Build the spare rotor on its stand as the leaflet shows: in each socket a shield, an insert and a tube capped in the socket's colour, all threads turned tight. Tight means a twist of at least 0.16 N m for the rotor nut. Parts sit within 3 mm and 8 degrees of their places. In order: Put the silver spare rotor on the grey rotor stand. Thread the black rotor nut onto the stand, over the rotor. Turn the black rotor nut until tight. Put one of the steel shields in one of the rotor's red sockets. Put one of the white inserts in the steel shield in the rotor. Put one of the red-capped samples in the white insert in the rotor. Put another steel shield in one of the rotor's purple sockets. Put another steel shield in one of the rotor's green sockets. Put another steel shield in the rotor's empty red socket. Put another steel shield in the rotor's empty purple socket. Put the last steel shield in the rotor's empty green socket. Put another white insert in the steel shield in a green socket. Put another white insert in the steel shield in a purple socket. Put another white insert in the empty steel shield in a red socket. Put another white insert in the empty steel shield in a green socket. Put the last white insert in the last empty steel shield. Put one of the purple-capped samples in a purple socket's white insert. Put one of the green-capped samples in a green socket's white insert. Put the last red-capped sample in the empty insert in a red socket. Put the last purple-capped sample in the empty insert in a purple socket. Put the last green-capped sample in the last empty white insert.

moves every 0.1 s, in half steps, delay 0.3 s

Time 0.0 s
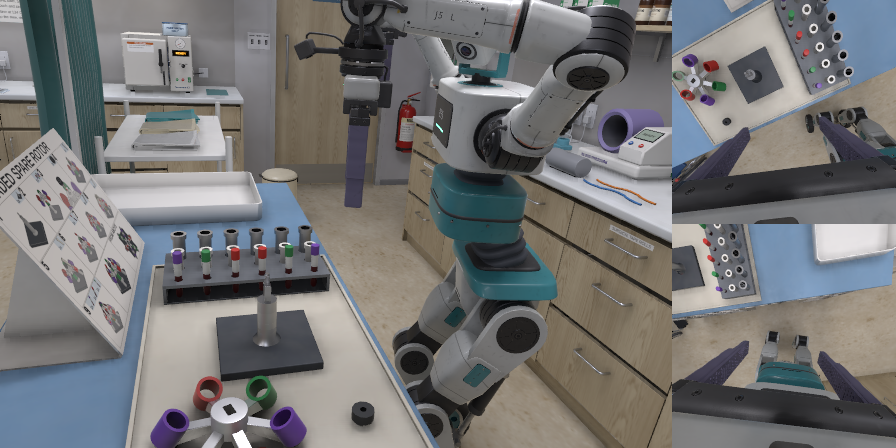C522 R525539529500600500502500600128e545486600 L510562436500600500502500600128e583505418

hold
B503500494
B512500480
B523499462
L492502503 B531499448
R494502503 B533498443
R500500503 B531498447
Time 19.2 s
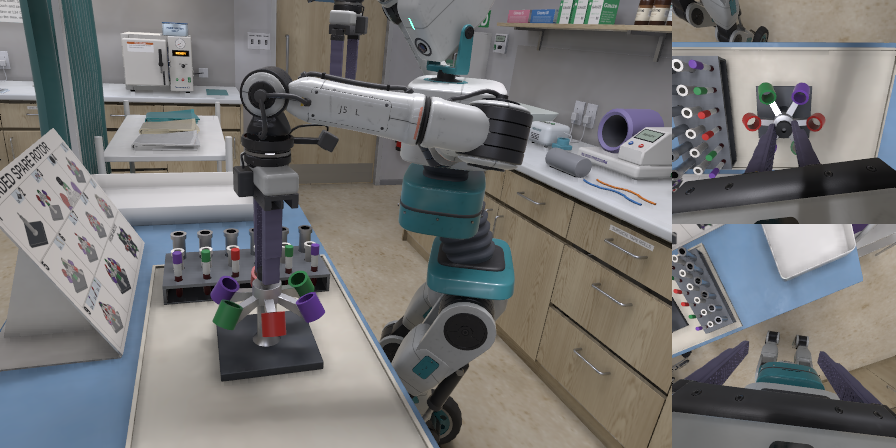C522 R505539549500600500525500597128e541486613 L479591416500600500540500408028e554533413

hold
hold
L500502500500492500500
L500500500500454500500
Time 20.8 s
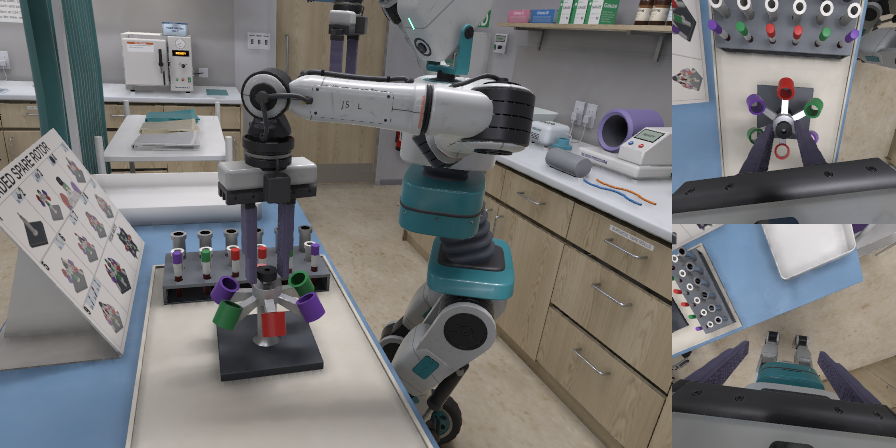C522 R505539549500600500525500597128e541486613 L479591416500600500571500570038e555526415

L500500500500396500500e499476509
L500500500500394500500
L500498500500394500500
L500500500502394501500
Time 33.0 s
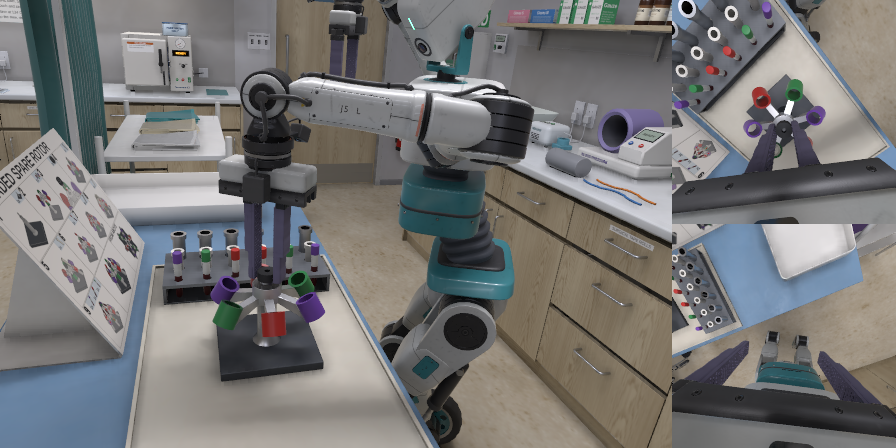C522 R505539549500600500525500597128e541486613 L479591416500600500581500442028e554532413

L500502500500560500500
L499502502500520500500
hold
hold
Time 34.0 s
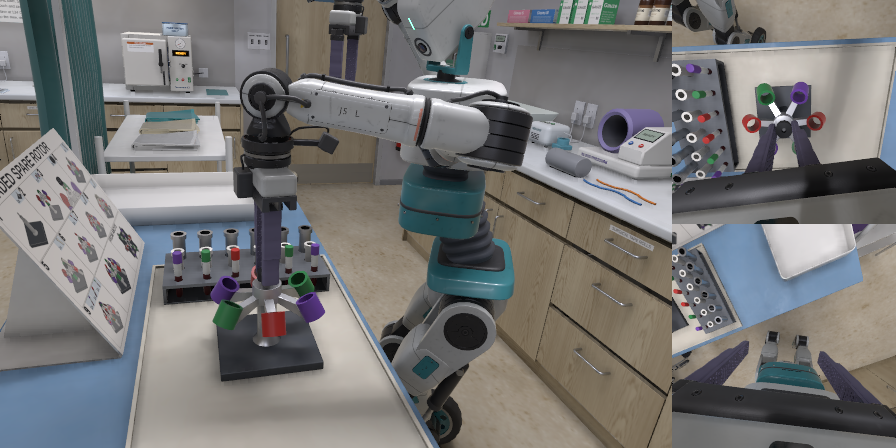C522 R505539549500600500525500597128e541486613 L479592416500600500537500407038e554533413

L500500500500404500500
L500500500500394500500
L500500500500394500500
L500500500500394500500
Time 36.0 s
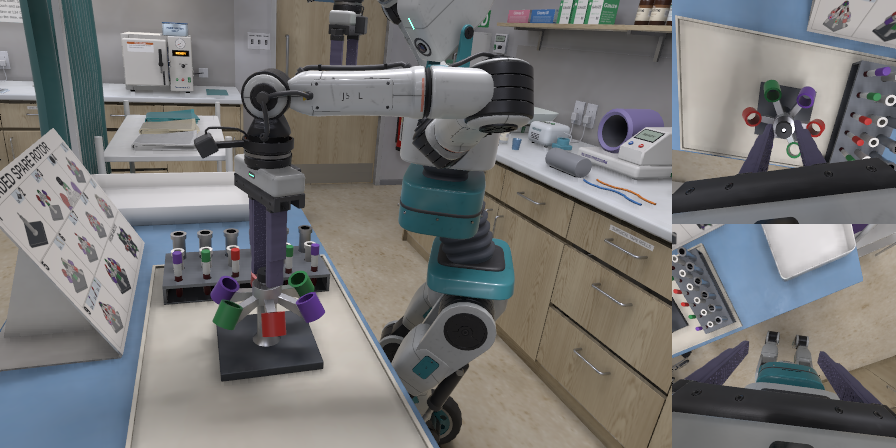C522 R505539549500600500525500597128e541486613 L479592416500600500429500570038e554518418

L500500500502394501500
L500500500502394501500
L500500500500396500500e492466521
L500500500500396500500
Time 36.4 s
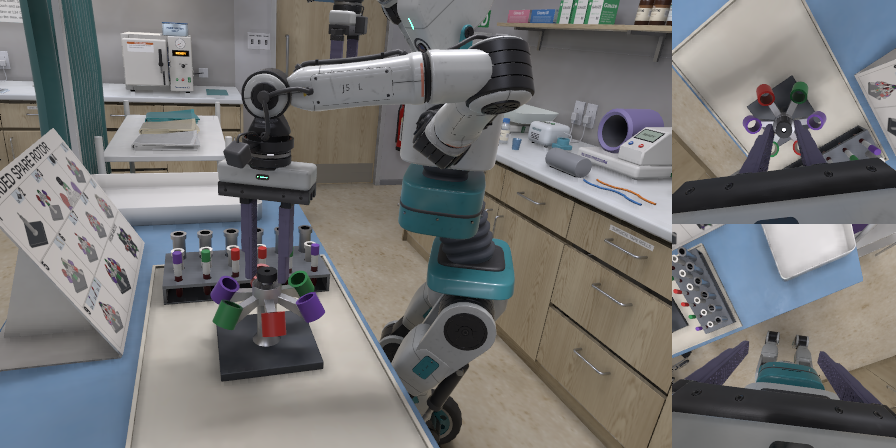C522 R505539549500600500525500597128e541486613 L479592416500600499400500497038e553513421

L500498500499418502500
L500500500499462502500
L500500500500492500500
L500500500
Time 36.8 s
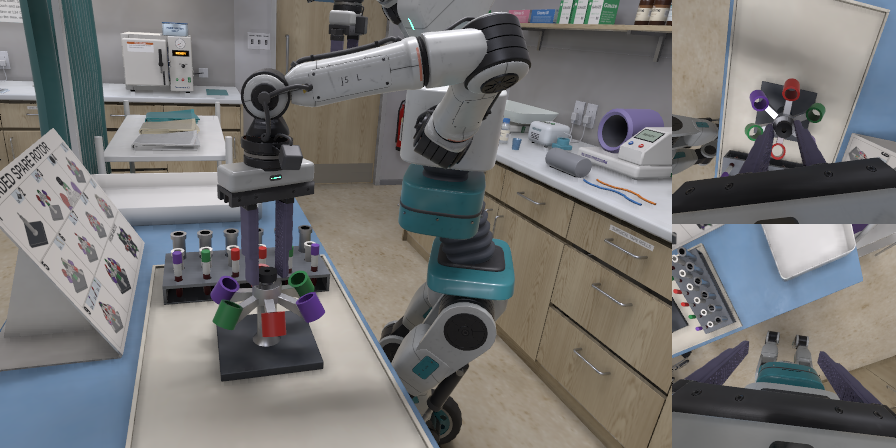C522 R505539549500600500525500597128e541486613 L479591416500600500431500428038e552506425

hold
L500500500500500500462
hold
hold
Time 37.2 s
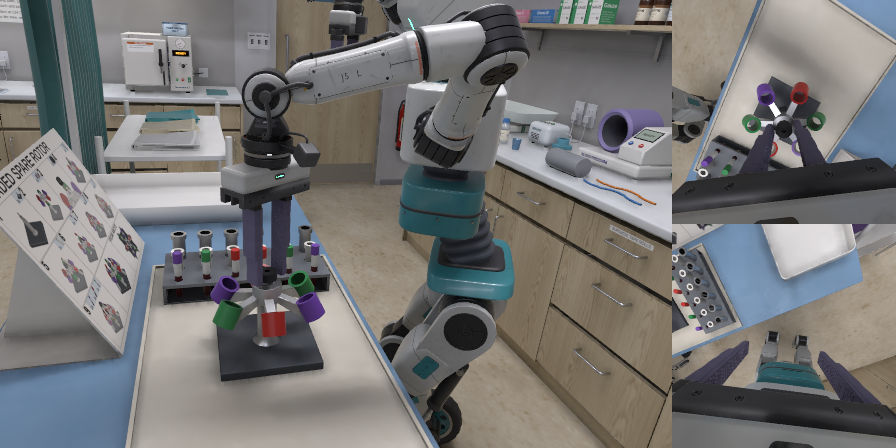C522 R505539549500600500525500597128e541486613 L479591416500600499438500422038e551506425

hold
hold
hold
L500500500500524500500
L500500500500568500500
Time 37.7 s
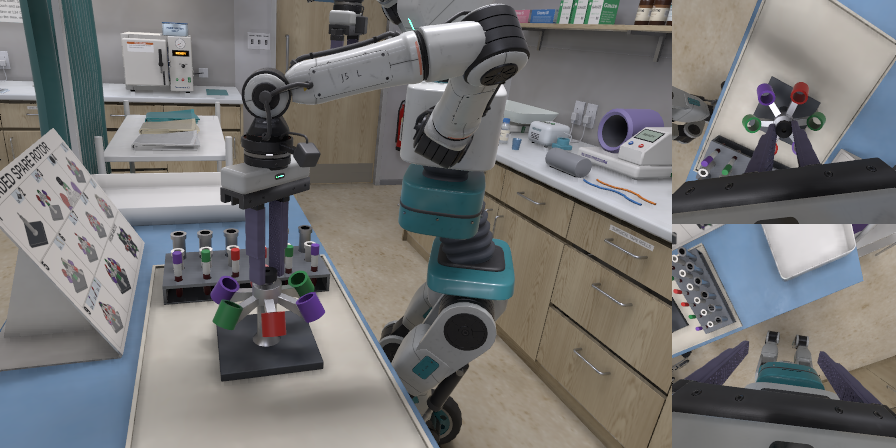C522 R505539549500600500525500597128e541486613 L479591416500600499438500422028e551506425

L500500500500596500500
L500502500500604500500
L500502500501606498500
L500502500501606498500e504524486
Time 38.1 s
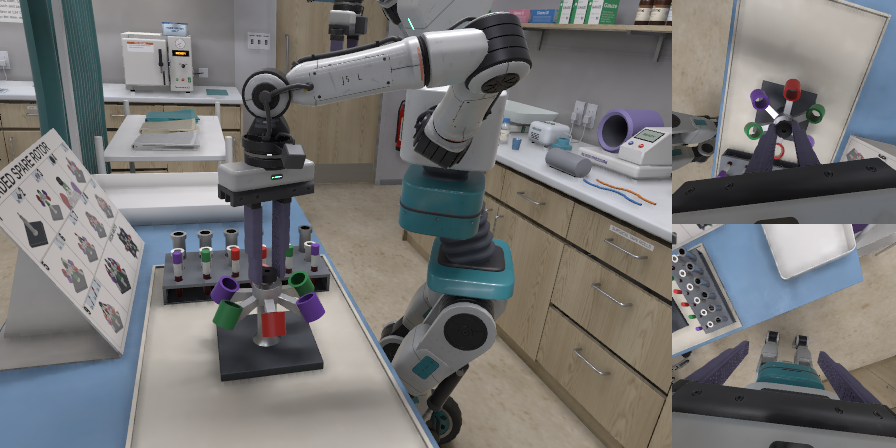C522 R505539549500600500525500597128e541486613 L479591416500600499407500464028e553510422

L500502500500606500500
L500502500500606500500
L500502500501606498500
L500502500501606498500
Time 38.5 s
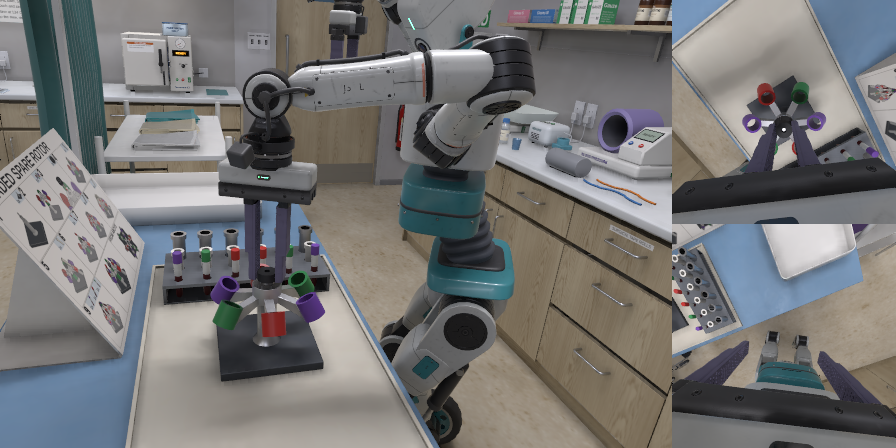C522 R505539549500600500525500597128e541486613 L479591416499600499410499543028e554516419

L500502500500606500500
L500502500500604500500
L499502502500606500500
L499502502500606500500
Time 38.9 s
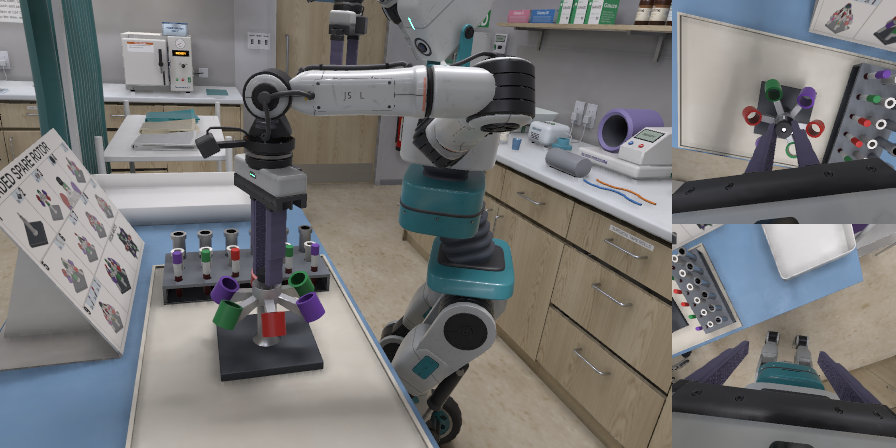C522 R505539549500600500525500597128e541486613 L479591416499600500459500591028e555521416

L499502502500606500500
L499502502500606500500
L499502502500606500500
L499502502500606500500
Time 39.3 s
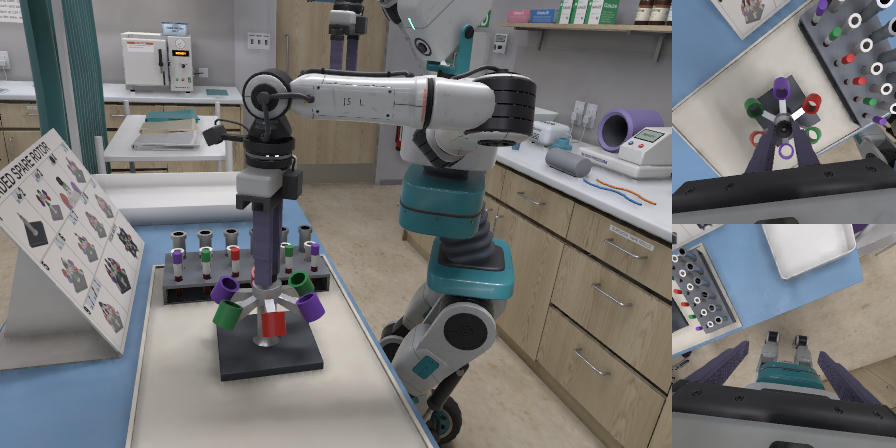C522 R505539549500600500525500597128e541486613 L479591416499600500538500593028e555526415

L499502502500606500500
L499502502500606500500
L499502502500606500500
L499502502500606500500
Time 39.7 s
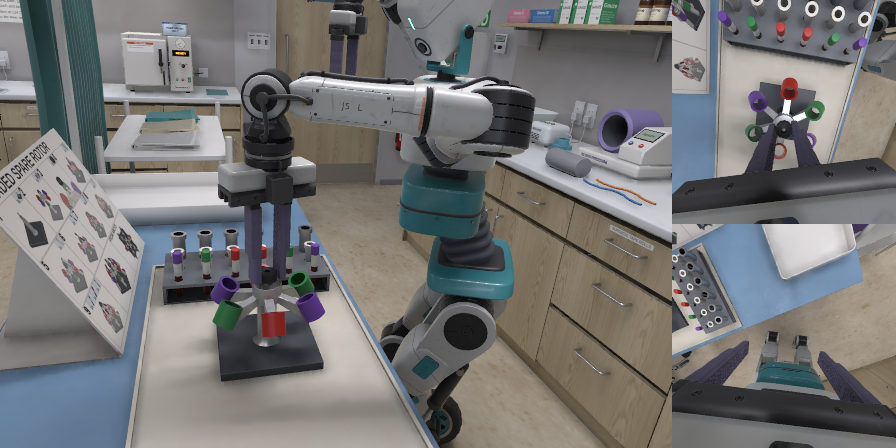C522 R505539549500600500525500597128e541486613 L479592416500600501593500537028e555529414

L499502502500606500500
L499502502500606500500
L499502502500606500500
L500502500500606500500
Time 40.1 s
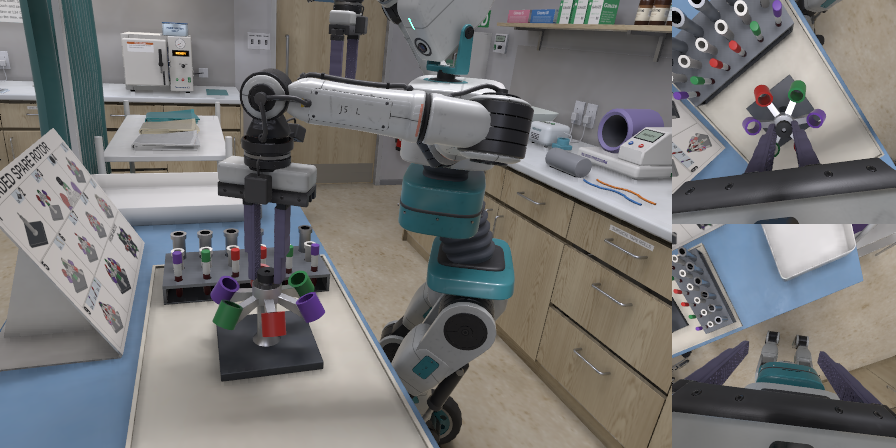C522 R505539549500600500525500597128e541486613 L479592415500600501591500458028e554532413

L500502500500582500500
L500502500500540500500
hold
hold
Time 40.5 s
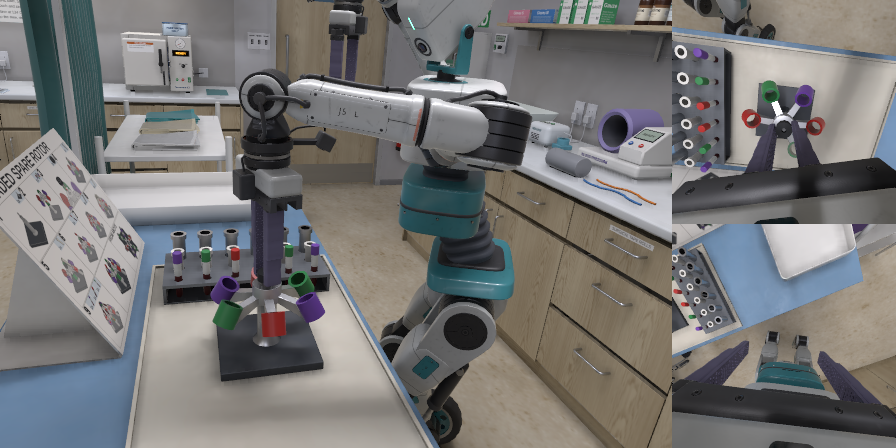C522 R505539549500600500525500597128e541486613 L479592416500600500536500407028e554533413

L500502500500498500510
hold
hold
hold
L500500500500492500500
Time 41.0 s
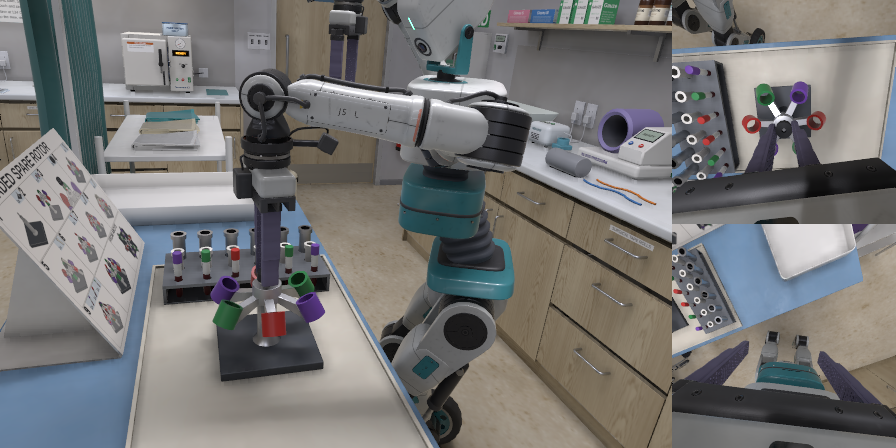C522 R505539549500600500525500597128e541486613 L479592416500600500535500406038e554533413

L502498501500456500500
L500498500500416500500
L500500500500398500500
L500500500500394500500
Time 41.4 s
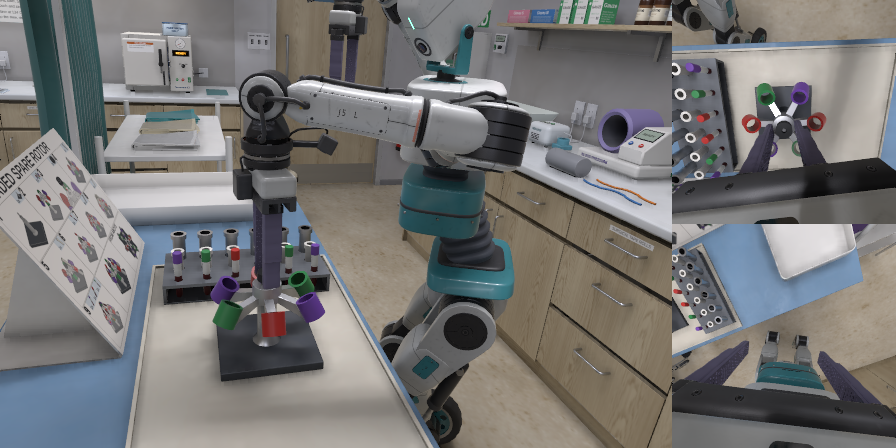C522 R505539549500600500525500597128e541486613 L479592416500600501556500417038e554533413

L500500500498394499500
L500500500498394499500
L500500500500394500500
L500500500499396502500
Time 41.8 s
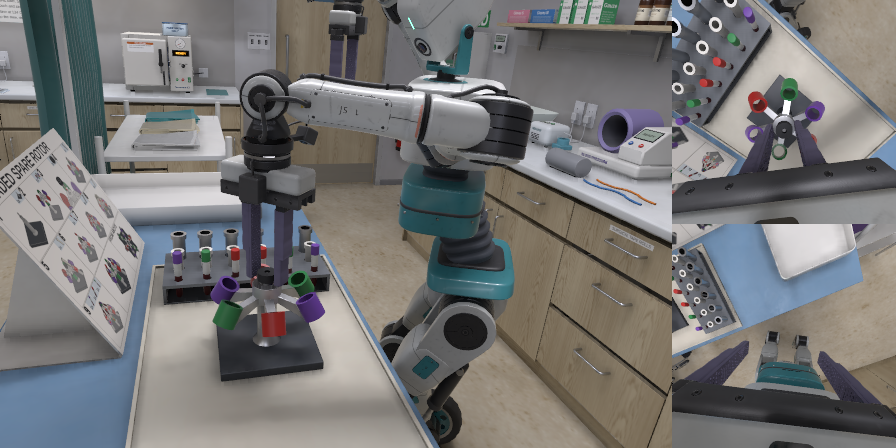C522 R505539549500600500525500597128e541486613 L479592416500600500596500473038e554531413

L500500500499396502500
L500500500500394500500
L500500500500394500500
L500500500500394500500
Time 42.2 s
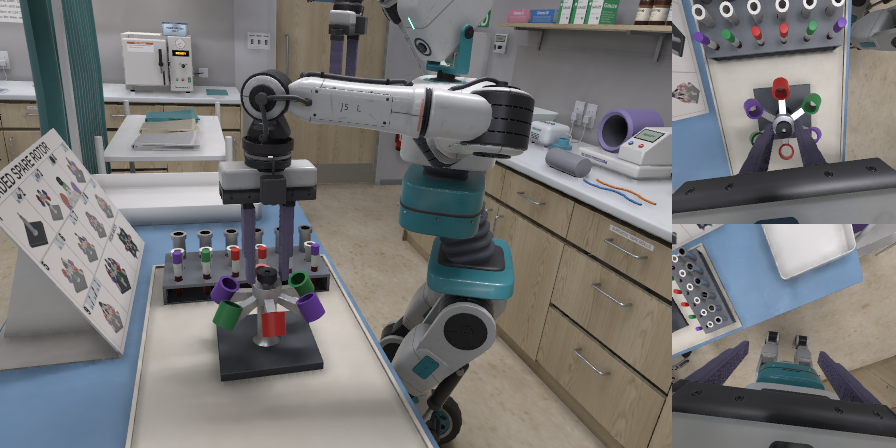C522 R505539549500600500525500597128e541486613 L479592416500600500586500550038e555528414

L498500499502394501500
L498500499502394501500
L500500500500396500500
L500500500500396500500
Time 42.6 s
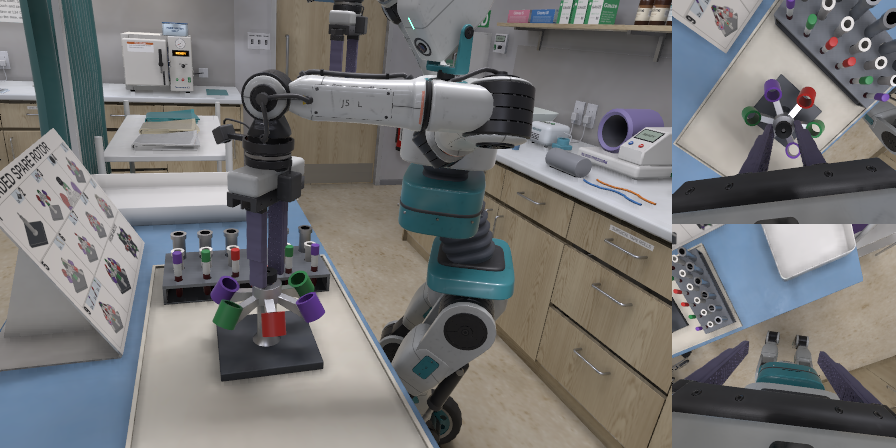C522 R505539549500600500525500597128e541486613 L479592416499600500513500599038e555525415

L500500500500394500500
L500498500500394500500
L500500500500394500500
L500500500500394500500e499472513
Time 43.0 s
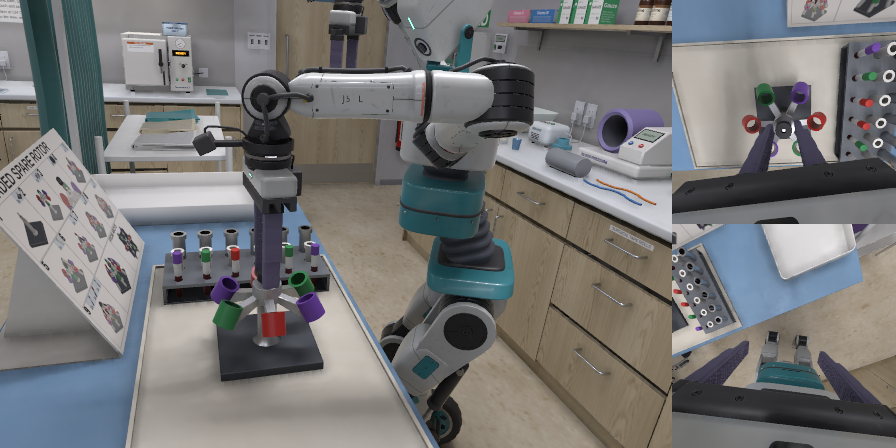C522 R505539549500600500525500597128e541486613 L479592416500600500446500584038e555521417

L500500500500396500500
L500500500500396500500
L500500500499394502500
L500500500499394502500
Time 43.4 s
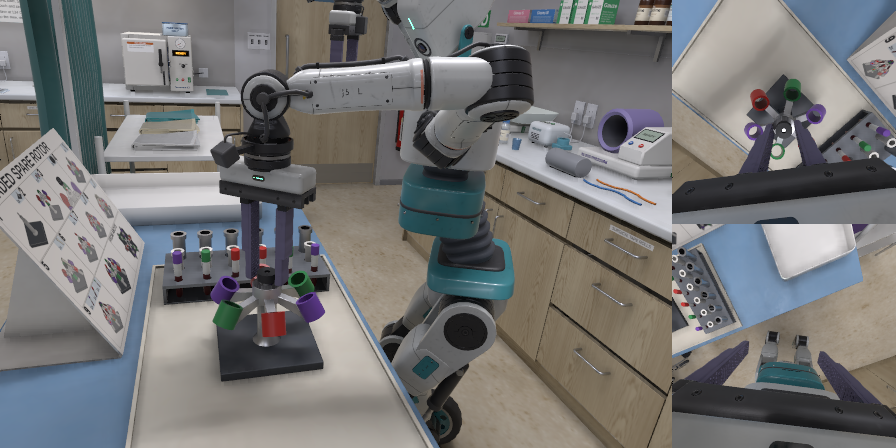C522 R505539549500600500525500597128e541486613 L479592416500600499402500519038e554515419

L502500501502396501500e494466520
L500500500502402501500
L500500500500440500500
L500500500500480500500
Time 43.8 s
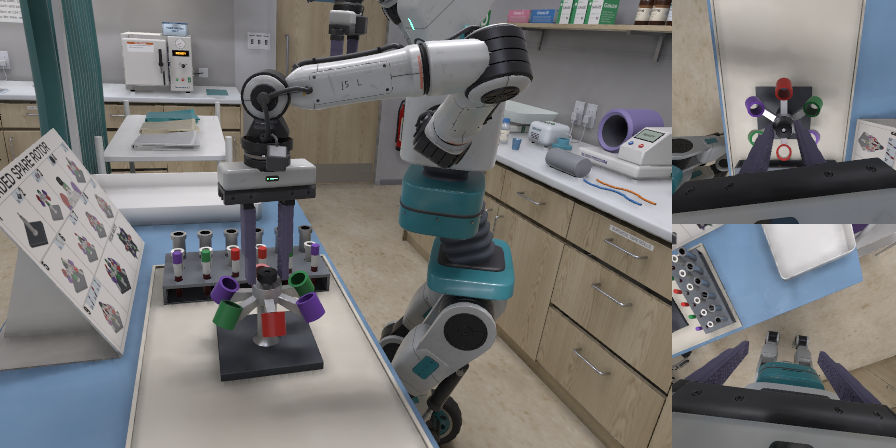C522 R505539549500600500525500597128e541486613 L479592416500600500418500443038e552509423

hold
hold
L500500500500500500462
hold
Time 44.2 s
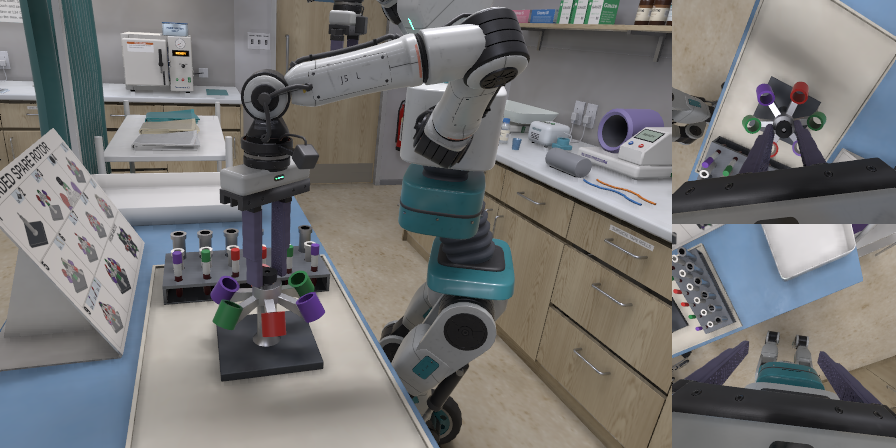C522 R505539549500600500525500597128e541486613 L479592416500600500437500422038e551507424

hold
hold
hold
hold
L500500500500508500500
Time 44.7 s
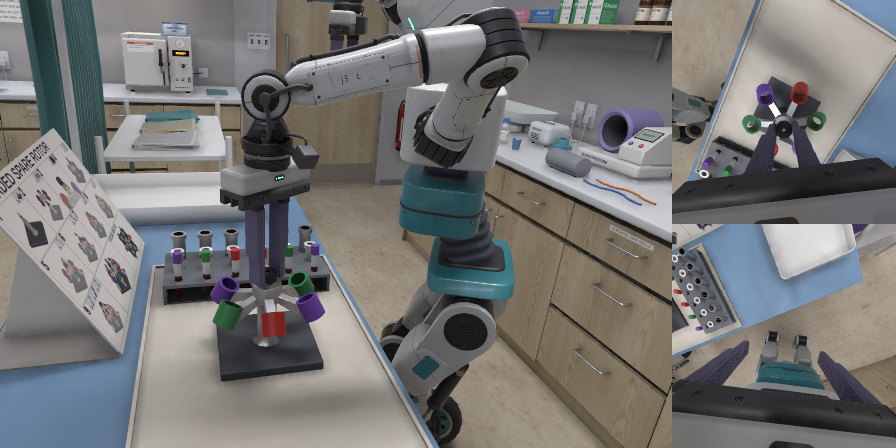C522 R505539549500600500525500597128e541486613 L479592416500600500437500422028e551507424

L500500500500546500500
L500500500500586500500
L500500500500604500500
L500500500500606500500
L500500500500606500500
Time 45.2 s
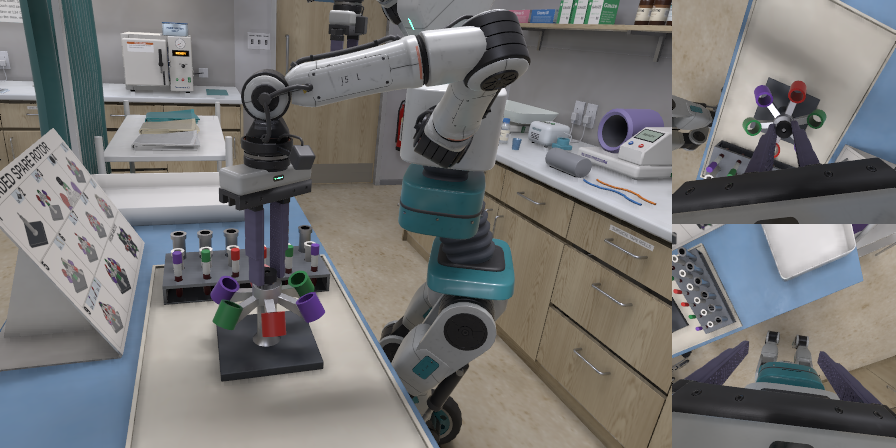C522 R505539549500600500525500597128e541486613 L479592416500600500420500440028e553510422

L500500500500606500500
L500500500500606500500
L500500500500606500500
L500500500500608500500
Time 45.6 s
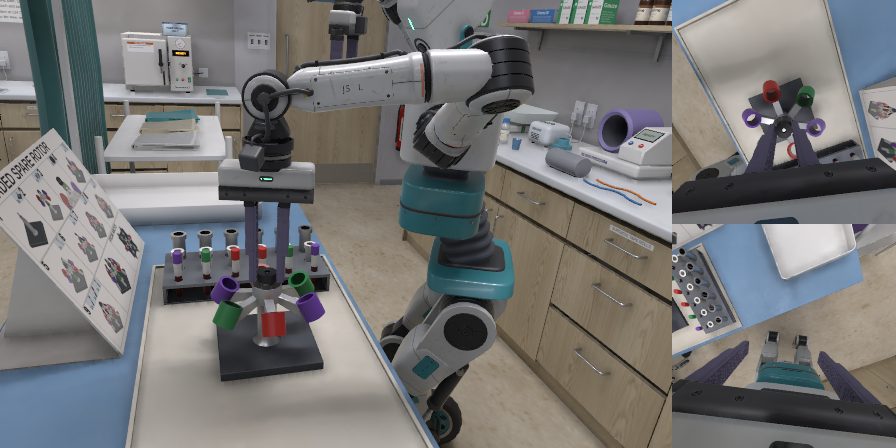C522 R505539549500600500525500597128e541486613 L479592416500600499401500516028e554517419

L500500500500608500500
L500500500500606500500
L499500502500606500500
L499500502500606500500
